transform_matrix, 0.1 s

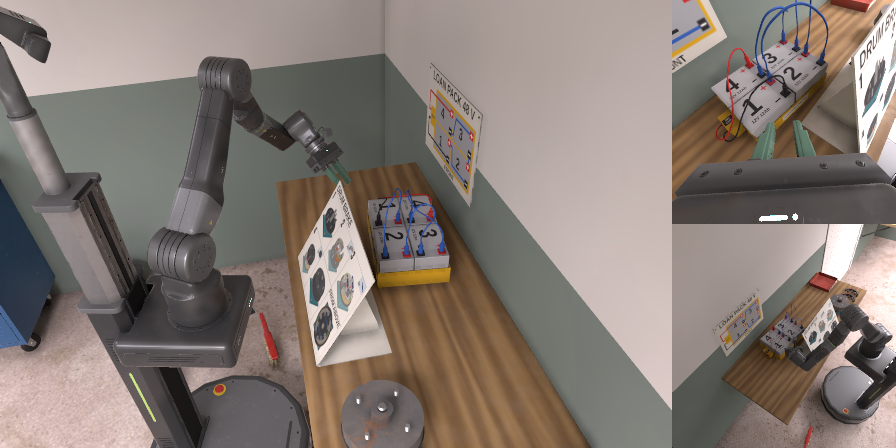R 413 436 200, 60 -42 -68, -57 -82 0, 25. Base. Camera 525 -834 1013, -9 79 -61, 100 7 -6
matrix: 0.563 -0.571 0.598 0.413 -0.389 -0.821 -0.417 0.436 0.729 0.002 -0.684 0.200; gripper: 0.025
base: 0.000 0.000 0.000

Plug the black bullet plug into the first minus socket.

matrix: 0.564 -0.570 0.598 0.399 -0.388 -0.822 -0.417 0.445 0.729 0.003 -0.684 0.201; gripper: 0.060
